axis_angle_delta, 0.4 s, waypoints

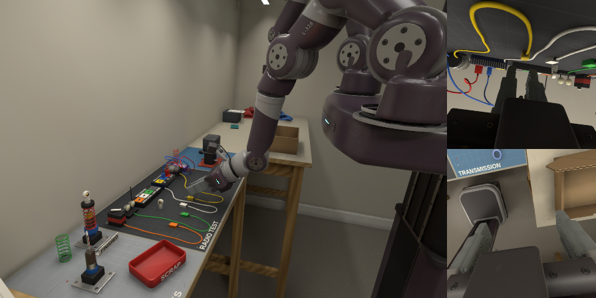R 323 -444 1152, 1 -1 -100, 0 -100 1, 94. L 489 -4 902, 82 1 -57, -1 100 0, 17. Base. Camera 223 664 1281, 24 -91 -33, -96 -27 4

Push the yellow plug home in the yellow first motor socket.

right position: 0.1 0.0 0.0; rotation: 0.61 0.79 -0.05 0.6
left position: 0.0 0.0 -2.5; rotation: -0.70 -0.16 -0.70 0.8
base: 0.0 0.0 0.0
